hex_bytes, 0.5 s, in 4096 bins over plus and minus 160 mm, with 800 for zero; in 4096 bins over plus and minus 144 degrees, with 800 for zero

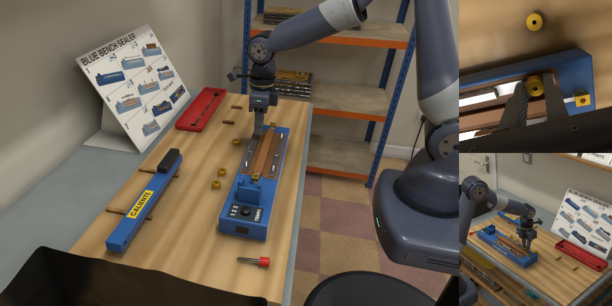R 90 461 845, 0 100 0, 20 0 98, 22. Base. Camera 1408, 1 54 84, 100 -2 0

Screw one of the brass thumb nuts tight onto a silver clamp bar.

800800800800800802B18800800800
